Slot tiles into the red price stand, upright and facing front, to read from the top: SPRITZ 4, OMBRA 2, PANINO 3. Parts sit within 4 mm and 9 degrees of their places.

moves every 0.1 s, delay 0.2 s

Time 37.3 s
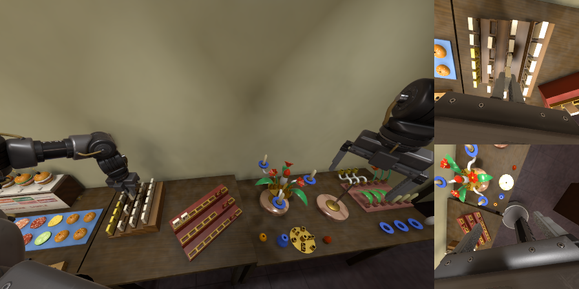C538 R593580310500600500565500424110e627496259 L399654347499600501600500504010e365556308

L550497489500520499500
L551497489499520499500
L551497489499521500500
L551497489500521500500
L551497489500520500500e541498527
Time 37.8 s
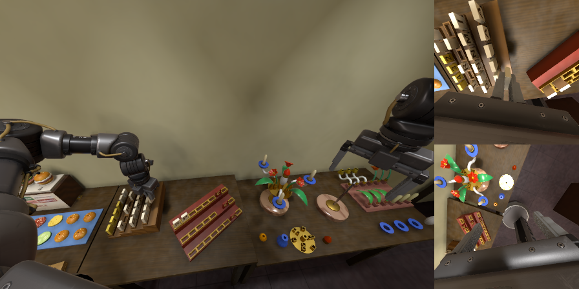C538 R593580310500600500565500424110e627496259 L426652342500600500595500468010e377555321

L550498489500520500500e543496526
L550498489499520500500
L550499489500520499500
L550500489500517499500
L546502489500513500500
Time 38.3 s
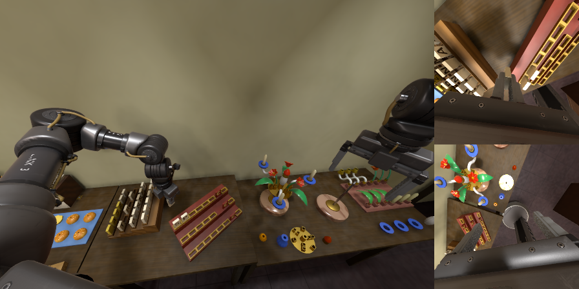C538 R593580310500600500565500424110e627496259 L450651337499600500578500438010e397555333

L536502492500508500500
L524502495
L511501498
hold
hold
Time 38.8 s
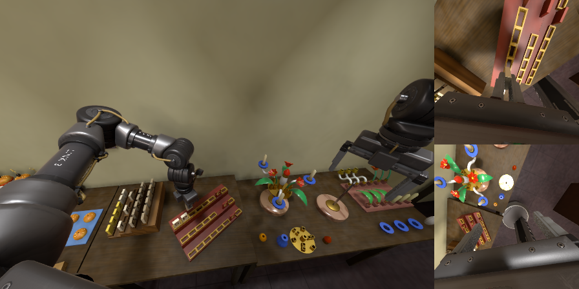C538 R593581310500600500565500424110e626496259 L470652332500600500565500424010e416556340

hold
hold
L501510500
L501520500e504511501
Re499500500 L500527499
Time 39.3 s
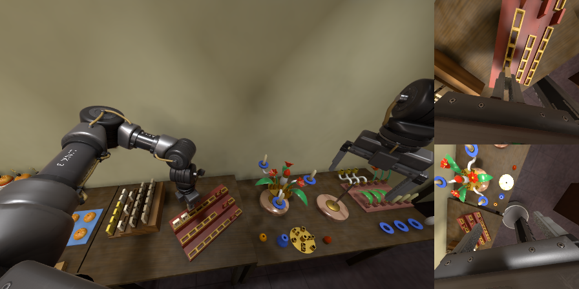C538 R593580310500600500565500424110e627496259 L471652332500600500565500424010e417557340

L499525500
L499521500
L500517500
L500512500
L500508500
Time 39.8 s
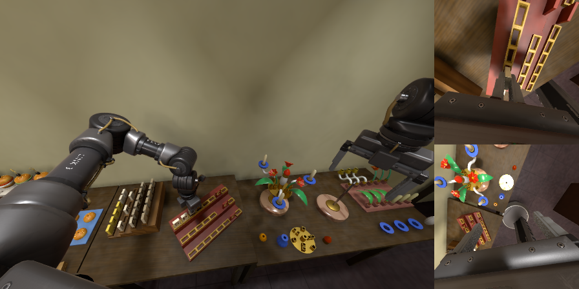C538 R593580310500600500565500424110e626496259 L471662332500600500565500424010e419563340

L500505500
hold
hold
hold
L500500499500500500521
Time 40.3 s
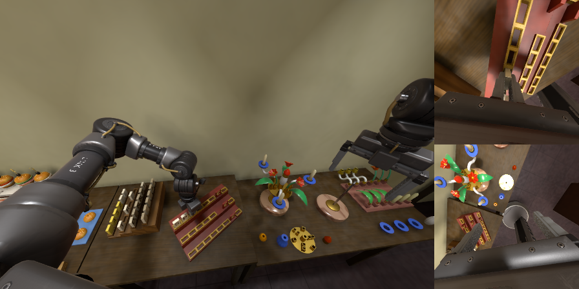C538 R593580310500600500565500424110e626496259 L471666332500600500565500424010e419566340

hold
hold
hold
hold
hold
L500496500
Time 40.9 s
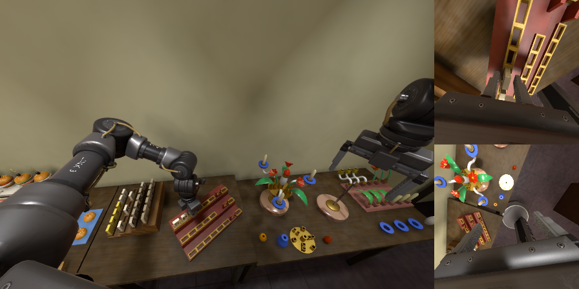C538 R593580310500600500565500424110e626496259 L471666332500600500565500424031e419566340

L500488500
L499477501
L499465501
L492463504500499500500
L481468509500497500500
L469482516499493500500
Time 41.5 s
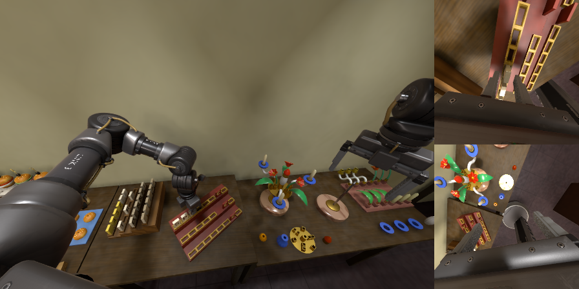C538 R593580310500600500565500424110e626496259 L471659332500600500565500424031e418561340

L460494521499487500500
L455503523500483500500e459499485
L455507523500481500500e462499485
L457507523500481500500e466501484
L459506522500481500500
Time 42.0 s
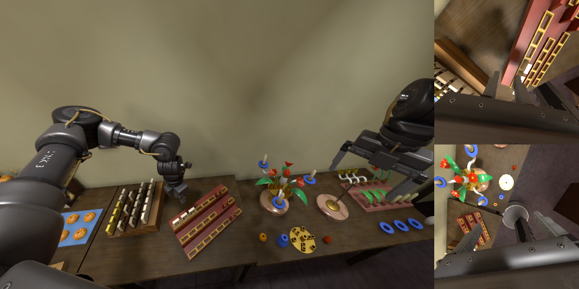C538 R593580310500600500565500424110e627496259 L457650340500600500575499434031e402555336

L458507521500480501500
L458506522500480501500
L458507522500481500500
L458507522501481500500
L458506522501481500500e482502488
